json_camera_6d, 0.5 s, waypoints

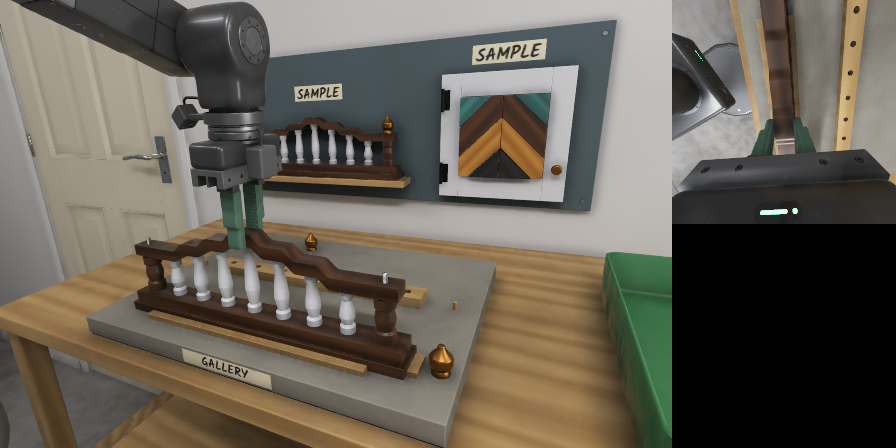R -114 14 517, 2 95 32, 45 -29 84, 26. Camera 327, -5 -95 -30
{"arm": {"position": [-0.114, 0.014, 0.517], "rotation": [-0.891, -0.128, 0.435, 0.453, -0.295, 0.842], "gripper": 0.026}}

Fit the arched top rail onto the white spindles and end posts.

{"arm": {"position": [-0.114, 0.016, 0.518], "rotation": [-0.891, -0.129, 0.435, 0.453, -0.294, 0.842], "gripper": 0.042}}
